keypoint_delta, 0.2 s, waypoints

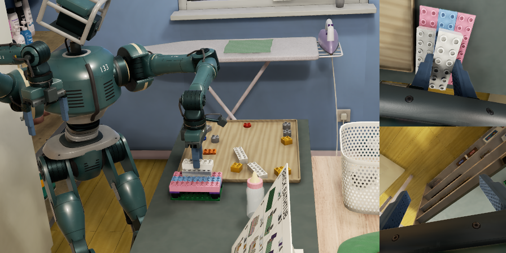R -451 619 1513, 0 100 -1, 62 1 78, 110. L -34 827 1623, 0 100 0, -22 0 -97, 30. Base. Camera 945, -3 40 92, 100 7 0

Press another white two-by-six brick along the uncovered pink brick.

R500500500 L489519477504500509494500488 B500500500
